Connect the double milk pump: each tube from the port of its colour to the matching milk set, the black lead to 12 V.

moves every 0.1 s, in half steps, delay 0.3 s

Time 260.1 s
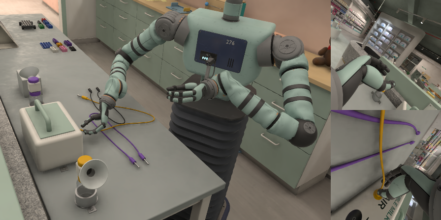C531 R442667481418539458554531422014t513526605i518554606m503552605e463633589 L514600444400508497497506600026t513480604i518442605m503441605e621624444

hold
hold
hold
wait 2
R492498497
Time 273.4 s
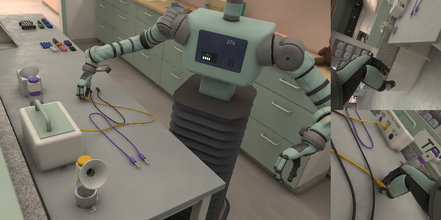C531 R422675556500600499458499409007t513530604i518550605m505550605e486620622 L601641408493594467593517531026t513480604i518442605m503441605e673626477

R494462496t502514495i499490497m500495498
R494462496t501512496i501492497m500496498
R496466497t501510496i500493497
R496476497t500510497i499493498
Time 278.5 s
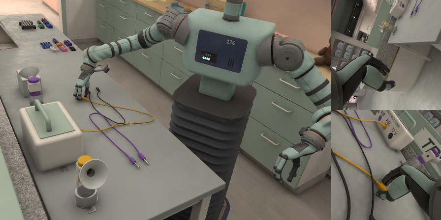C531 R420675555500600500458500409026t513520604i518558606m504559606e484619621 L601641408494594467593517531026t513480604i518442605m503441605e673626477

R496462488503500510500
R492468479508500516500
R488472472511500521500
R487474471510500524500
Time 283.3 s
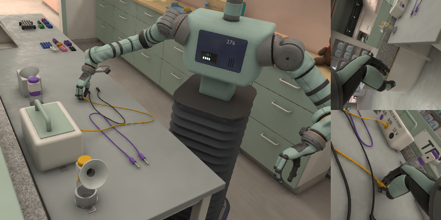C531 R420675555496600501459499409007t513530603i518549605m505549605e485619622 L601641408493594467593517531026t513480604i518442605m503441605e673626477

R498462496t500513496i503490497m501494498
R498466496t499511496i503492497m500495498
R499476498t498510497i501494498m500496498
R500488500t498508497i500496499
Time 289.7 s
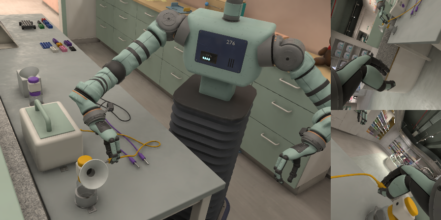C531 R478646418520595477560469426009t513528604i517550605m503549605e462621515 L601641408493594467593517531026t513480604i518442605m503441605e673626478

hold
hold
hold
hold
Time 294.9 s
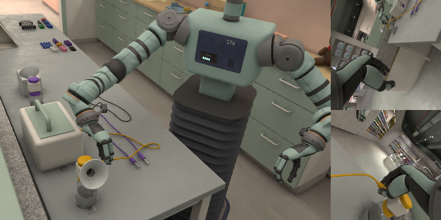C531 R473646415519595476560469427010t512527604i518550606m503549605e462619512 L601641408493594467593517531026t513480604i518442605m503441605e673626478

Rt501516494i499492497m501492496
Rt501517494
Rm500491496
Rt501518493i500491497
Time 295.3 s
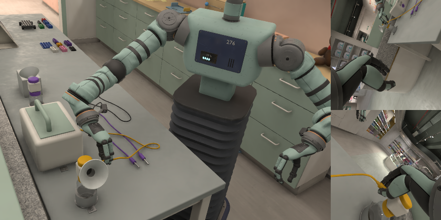C531 R473646415519595476561469427009t512528604i517550605m504549605e462619512 L601641408493594467593517531026t513480604i518442605m503441605e673626478

Rt502519493
hold
Rt501518493
hold
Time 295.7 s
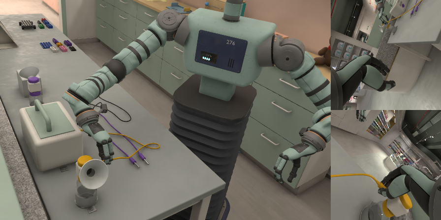C531 R473646415519595476560469426009t512528604i517550605m503549605e462619512 L601641408493594467593517531026t513480604i518442605m503441605e673626478

Rt501516495i500493498
Rt501514495
Ri500494498m501492496
Rt501513496m501493497
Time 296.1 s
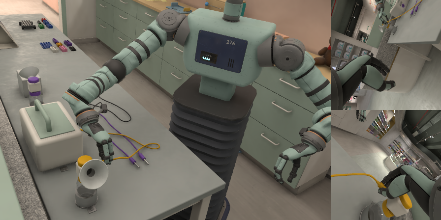C531 R473646415519595476561469427008t512528604i518550605m503549605e462619512 L601641408493594467593517531026t513480604i518442605m503441605e673626478

Rt500511496i499496498
Rt500510497i499496499
hold
Rt501514495i500494498m500492496
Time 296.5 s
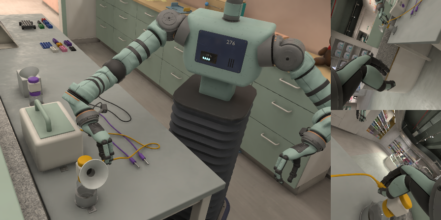C531 R473646415519595476560469426009t513528604i518550605m504549605e462619512 L601641408493594467593517531026t513480604i518442605m503441605e673626478

Rt501515495i500493498
Ri500494498
hold
Rt501514495
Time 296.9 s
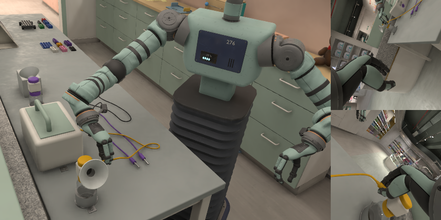C531 R473646415519595476561469427009t513528604i518550605m504549605e462619512 L601641408493594467593517531026t513480604i518442605m503441605e673626478

hold
hold
hold
hold
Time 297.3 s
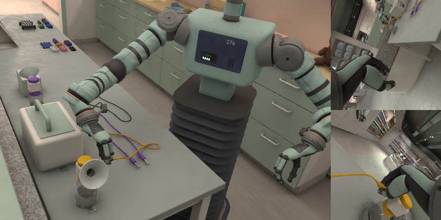C531 R473646415519595476561469427009t513528604i518550605m504549605e462619512 L601641408493594467593517531026t513480604i518442605m503441605e673626478

Rt503528487i499485494m500487494
Rt507542472i498474485m500481489
Rt509546463i498469480m501479486
Rt508546463i498468480m501478486
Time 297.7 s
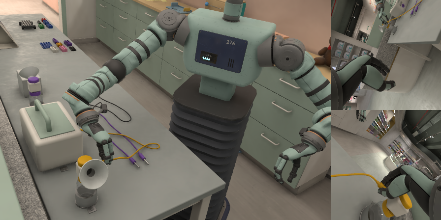C531 R473646415519595476561469427008t513528604i518550605m504549605e462619512 L601641408493594467593517531026t513480604i518442605m503441605e673626478

R496498500498498501500
R492498497498494501500
R488498495498492501500
R487498493498494501500
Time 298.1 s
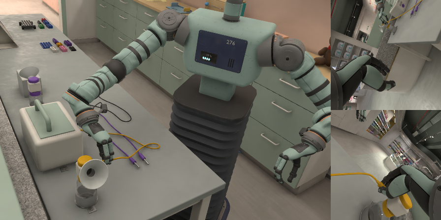C531 R472646415519595476561469427006t513530604i518549605m503549605e463618511 L601641408493594467593517531026t513480604i518442605m503441605e673626478

R486498494499496503500
R484498495499496503500
R486498494
R490498498
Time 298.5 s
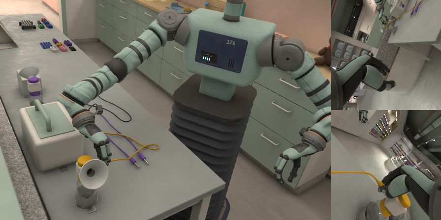C531 R471646413519595476565469430006t515531603i518550606m503549605e464616508 L601641408493594467593518531026t513480604i518442605m503441605e673626478

hold
Rt505544465i498467479m501478486
hold
hold
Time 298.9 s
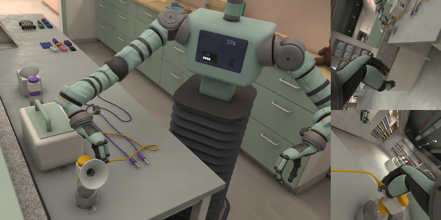C531 R470646413519595476566469431006t516531603i518550606m504548605e464614506 L601641408493594467593518531026t513480604i518442605m503441605e673626477

hold
hold
hold
hold
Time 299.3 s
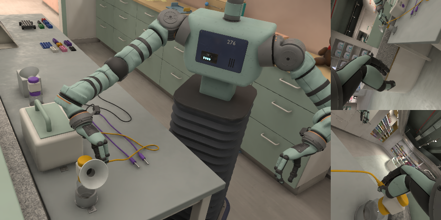C531 R470646413519595476566469431006t516531603i518550606m504548605e464614506 L601641408493594467593518531026t513480604i518442605m503441605e673626477

hold
hold
Rt504544466
hold
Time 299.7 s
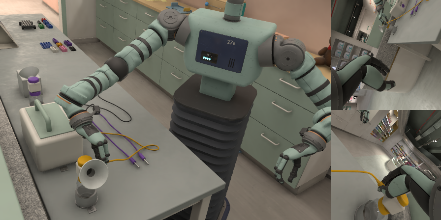C531 R470646413519595476566469431006t516531603i518550606m504548605e464614506 L601641408493594467593518531026t513480604i518442605m503441605e673626477

hold
hold
hold
hold
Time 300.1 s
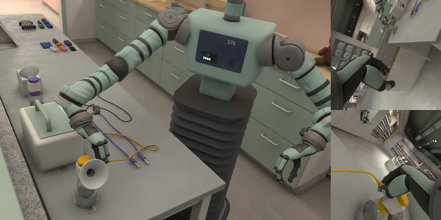C531 R470646413519595476566469431006t516531603i518550606m504548605e464614506 L601641408493594467593518531026t513480604i518442605m503441605e673626477

hold
Rt503544466
hold
hold
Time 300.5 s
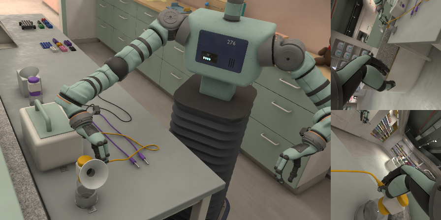C531 R470646413519595476566469431006t516531603i518550606m504548605e464614506 L601641408493594467593518531026t513480604i518442605m503441605e673626477

hold
hold
hold
hold
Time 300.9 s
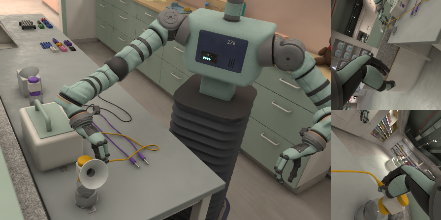C531 R470646413519595476566469431006t515531603i518550606m504548605e464614506 L601641408493594467593518531026t513480604i518442605m503441605e673626477

hold
hold
hold
hold
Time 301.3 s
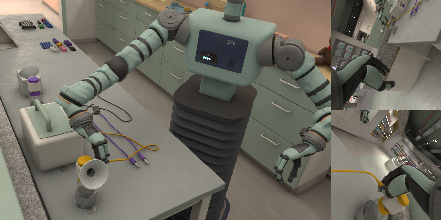C531 R470646413519595476566469431006t515531603i518550606m504548605e464614506 L601641408493594467593518531026t513480604i518442605m503441605e673626477

Rt502544466m501477485
hold
hold
hold
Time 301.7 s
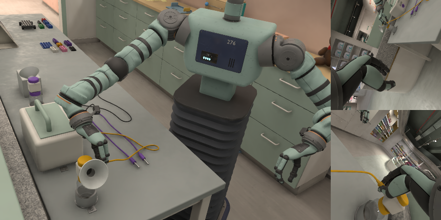C531 R470646413519595476566469431006t515531603i518550606m504548605e464614506 L601641408493594467593518531026t513480604i518442605m503441605e673626477

hold
hold
R496496500t502539474i498472484m501481488
R499496503498500501500t498517494i499488496m500492497
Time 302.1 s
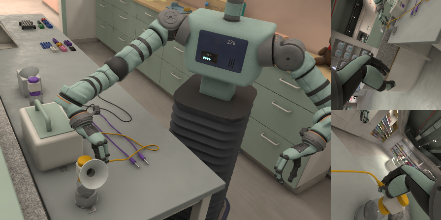C531 R470646413519595476566469431006t514531603i518550606m503548605e464614506 L601641408493594467593518531026t513480604i518442605m503441605e673626477

R502498504493504508500t500499500i500501500m500501500
R504498507486510516500
R507498510480514523500t500499499i500502500m500502500
R510500511479516524500t500499499i500502499m500502499
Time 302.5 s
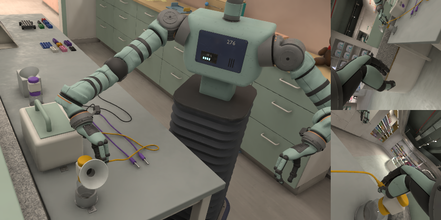C531 R470646413518595475566469431008t514529604i518550606m503549605e464615507 L601641408493594467593517531026t513480604i518442605m503441605e673626477

R510500511479514524500t500496500i500505500m500505500
R512498510479514524500t499495501i500505500m500505500
R512498510477516525500t499496501i500502500m500503500
R509500509477516525500t499499501i500499500
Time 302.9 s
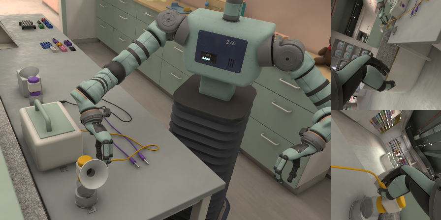C531 R471646414498592461564471429013t514527603i518553605m503552605e462622516 L601641408493594467593517531026t513480604i518442605m503441605e673626478

R509500509480514526500
R509500509480514526500
R508500507477516525500
R508500507477516525500
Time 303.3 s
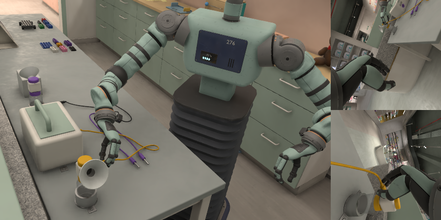C531 R472646415476582448561471426020t513523604i518556606m503555605e463630524 L601641408493594467593517531026t513480604i518442605m503441605e673626478

R509502509478516527500
R509502509480516526500
R508502507480516526500e568542515
R507502505480514526500
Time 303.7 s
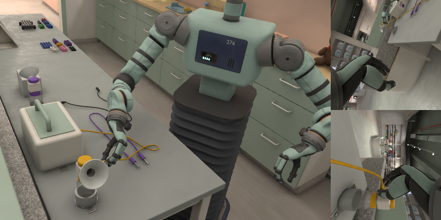C531 R474647416453564439558470424019t513524605i518555606m503555605e473642530 L601641408493594467593517531026t513480604i518442605m503441605e673626478

R505502506480514523500e554526513
R504500507485512519500e537516510
R503498505492506511500
hold
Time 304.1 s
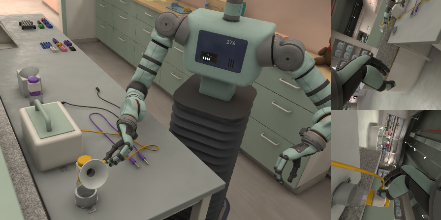C531 R475647417438546437555469423019t513524605i518555606m503555605e484648533 L601641408493594467593517531026t513480604i518442605m503441605e673626478

hold
hold
hold
hold
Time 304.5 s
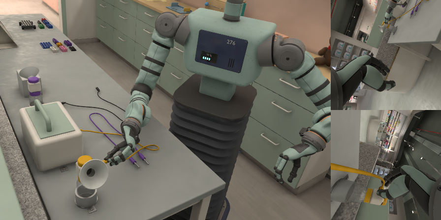C531 R476647417432539438554469422019t513524605i518555606m503555605e489650534 L601641408493594467593517531026t513480604i518442605m503441605e673626478

hold
hold
hold
hold
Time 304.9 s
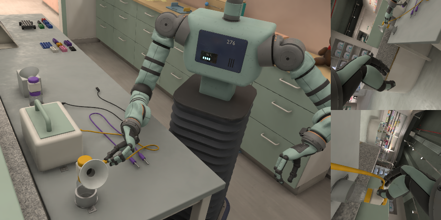C531 R476647417432539438554469422019t513524605i518555606m503555605e489650534 L601641408493594467593517531026t513480604i518442605m503441605e673626478

hold
hold
hold
hold
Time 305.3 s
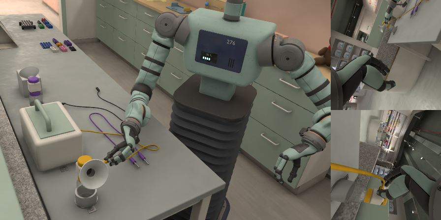C531 R476647417432539438554469422019t513524605i518555606m503555605e489650534 L601641408493594467593517531026t513480604i518442605m503441605e673626478

R499498503
Rt500509500i500492500m500491500
Rt500511499i500490500m501483494
hold
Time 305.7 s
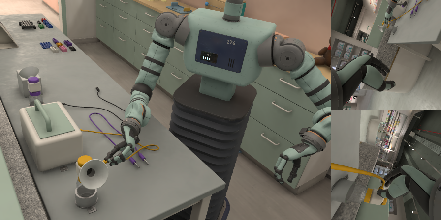C531 R476647417432539438554469422019t513524605i518555606m503555605e489650534 L601641408493594467593517531026t513480604i518442605m503441605e673626478

Ri500496499
Rt500503499m500494496
Rt500505499i500497498m500498498
Rt500507499i500497499m500500499
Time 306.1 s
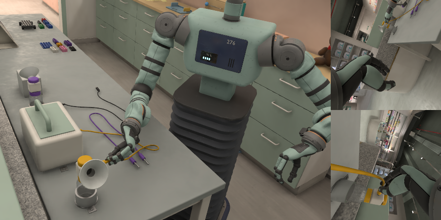C531 R476647417432539438554469422000t513532604i518547606m504540600e489650534 L601641408493594467593517531026t513480604i518442605m503441605e673626478

Rt500508498
Rt500509498i499495499
Ri499493498m500499500
Rt499508497i499491498
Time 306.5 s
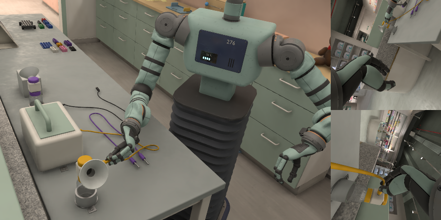C531 R476647417432539438554469422000t513534604i518548606m504540599e489650534 L601641408493594467593517531026t513480604i518442605m503441605e673626478

Rt499508496i499489497
Rt499508495i499488495
Rt500509494i499488494
Ri500491495
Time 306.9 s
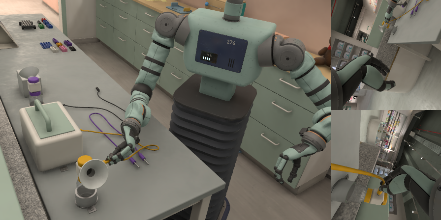C531 R476647417432539438554469422000t513534605i518547606m504540600e489650534 L601641408493594467593517531026t513480604i518442605m503441605e673626478

Rt501512494i500492495
R496496500
R489496496498500501500
R486498494t501501502i499502502
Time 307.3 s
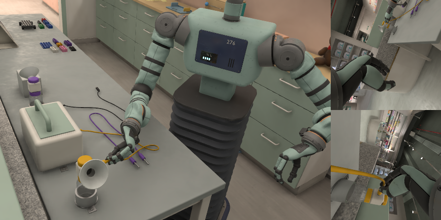C531 R475647417432539438554469422000t512533603i518544604m504539599e489650534 L601641408493594467593517531026t513480604i518442605m503441605e673626478

R479500490t501501503
R476500488t501501503i498499501
R478502489t500503501i498499500
R477500489t497504500i499496500
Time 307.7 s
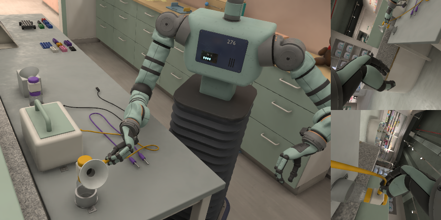C531 R474647416432538437554469422000t513534604i518546605m504539599e488650533 L601641408493594467593518531026t513480604i518442605m503441605e673626478

R473500487t494505497i500494498m499501501
R471502483t492506495i500493498m499502502
R474502484t497502497m500501500
R480500492t497503495m501501501
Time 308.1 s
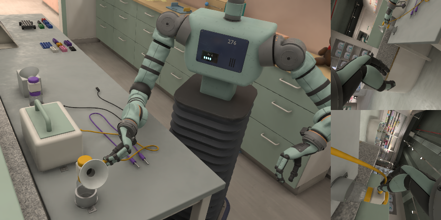C531 R473647415432538437555468422000t516533606i517547607m504538599e486648532 L602640408493594467593518531026t513480604i518442605m503441605e673626477

Rt496507494i500494498m501503503
Rt494510493m501505504
Rt493513495m501506505
Ri499495498m500508506
